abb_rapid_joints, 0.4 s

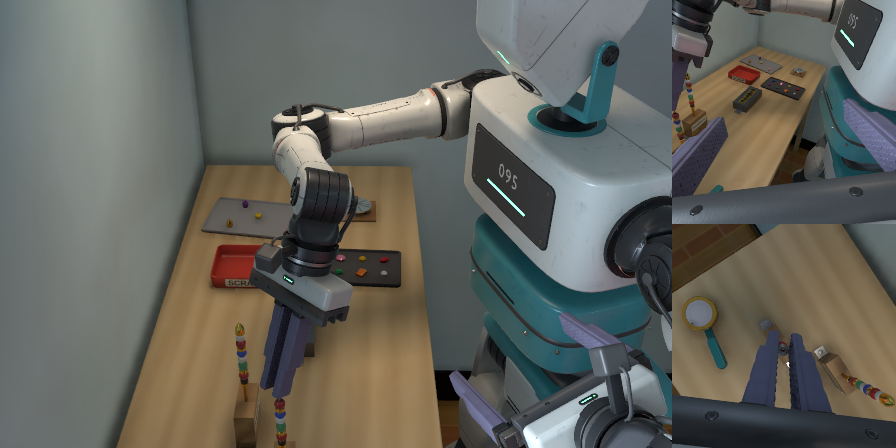R joints 87 6 -75 88 -110 92 52, 502 70 1039, 31 16 -94, 45 -89 0, 12. L joints 5 53 35 116 -40 104 -27, 279 258 1180, -6 -95 -32, -96 -4 29, 128. Torso joints 397. Base. Camera 677 799 1780, -28 -79 -55, -94 34 -1
T_ROB_R: MoveAbsJ [86.6,6.0,-75.1,88.5,-110.3,92.4,52.1], vmax, fine, tool0;
T_ROB_R: g_MoveTo 12.0;
T_ROB_L: MoveAbsJ [5.4,53.4,34.6,115.5,-39.7,103.5,-26.6], vmax, fine, tool0;
T_ROB_L: g_MoveTo 128.0;
Set_torso [397.3];
Set_base [0.0,0.0,0.0];

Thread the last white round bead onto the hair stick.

T_ROB_R: MoveAbsJ [85.3,6.4,-76.1,88.9,-111.5,91.1,52.3], vmax, fine, tool0;
T_ROB_R: g_MoveTo 8.9;
